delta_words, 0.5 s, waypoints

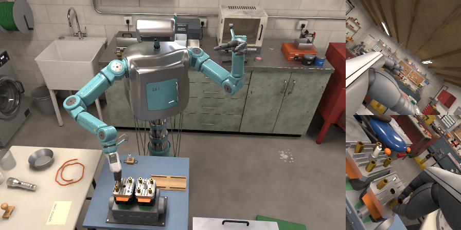R -257 1026 809, 1 100 0, 28 0 -96, 3, tips 16 34 124, 16 59 125, 7 44 70. L 222 463 1017, -80 -5 -60, -59 27 76, 96, tips 15 12 123, 21 -106 124, 4 -106 125. Base. Camera 2015, 0 62 78, 100 0 0

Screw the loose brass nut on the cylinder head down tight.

R right 0 open 1t488501500i511500500m500500499 L right 0 B500500500
